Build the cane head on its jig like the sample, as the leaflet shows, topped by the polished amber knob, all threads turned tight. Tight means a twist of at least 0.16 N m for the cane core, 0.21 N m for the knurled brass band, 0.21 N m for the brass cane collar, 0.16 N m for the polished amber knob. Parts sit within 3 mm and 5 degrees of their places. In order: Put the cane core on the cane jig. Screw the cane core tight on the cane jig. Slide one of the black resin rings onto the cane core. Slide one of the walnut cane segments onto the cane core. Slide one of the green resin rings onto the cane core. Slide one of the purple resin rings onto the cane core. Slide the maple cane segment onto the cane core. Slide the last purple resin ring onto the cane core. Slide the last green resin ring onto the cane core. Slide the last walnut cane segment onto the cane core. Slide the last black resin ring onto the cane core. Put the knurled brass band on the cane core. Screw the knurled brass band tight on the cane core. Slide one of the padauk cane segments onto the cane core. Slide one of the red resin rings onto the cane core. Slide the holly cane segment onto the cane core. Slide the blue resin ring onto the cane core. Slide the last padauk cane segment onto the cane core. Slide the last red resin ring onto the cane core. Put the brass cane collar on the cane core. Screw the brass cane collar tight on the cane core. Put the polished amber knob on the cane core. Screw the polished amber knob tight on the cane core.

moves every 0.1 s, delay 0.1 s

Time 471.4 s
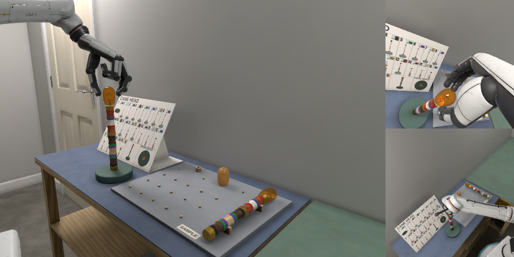C514 R423524494499600498592502540049t521532676i534601678m509602678r486557588l469556582e372485379

R501499498503463500500t500499500r500500503
R502498497503466500500r500501502l500499501
R501498498502469501500r500501502l500499501
R501498499502471501500
R501499499501472501500
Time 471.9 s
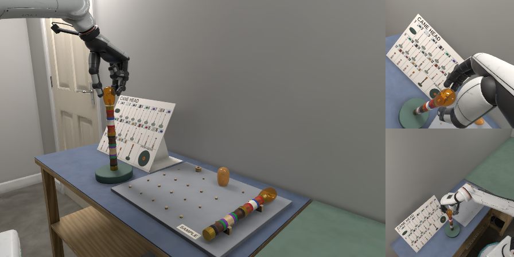C514 R423524493500600499545501589049t521531676i534601678m509602678r486556593l469556584e370485371

R501499498501472501500
R501499499501471501500
R501499499501470501500
R501500499500469501500
R502500499500467502500
